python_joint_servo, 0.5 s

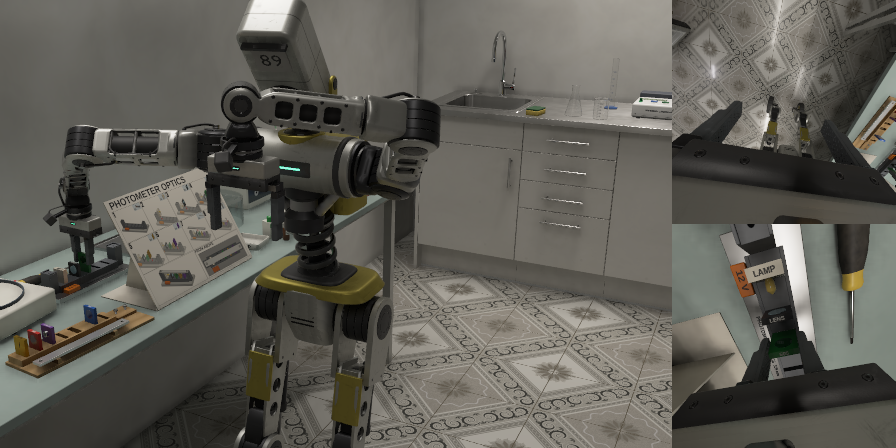R joints 98 61 118 75 76 57 51, 33 -689 873, 0 -1 -100, -3 -100 0, 35. L joints 124 29 -101 86 -61 98 -124, 448 126 1216, 0 0 -100, 0 -100 0, 110. Torso joints 471. Base. Camera 1479 832 1639, -84 -44 -32, -46 89 0
right.servo_j([1.707, 1.065, 2.068, 1.315, 1.325, 0.996, 0.882])
right.gripper.move(0.035)
left.servo_j([2.170, 0.512, -1.769, 1.501, -1.062, 1.713, -2.167])
left.gripper.move(0.110)
torso.move(0.471)
base.move(0.000, 0.000, 0.000)

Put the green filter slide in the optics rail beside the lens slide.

right.servo_j([1.681, 1.085, 2.121, 1.291, 1.311, 0.970, 0.892])
right.gripper.move(0.025)
